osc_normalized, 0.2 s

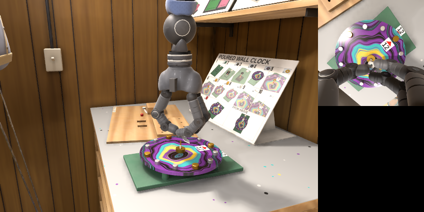R 617 -243 94, 2 -1 -100, 73 -69 2, 3, tips 0 -15 159, 15 15 161, -15 6 159. Camera 384 -804 337, 29 92 -27, 95 -30 0

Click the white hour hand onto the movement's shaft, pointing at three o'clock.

[0.000, -0.002, -0.007, 0.000, 0.000, 0.001, 1.00, 0.000, 0.000, 0.000, 0.000, 0.000, 0.000, 0.000, 0.000, 0.000]
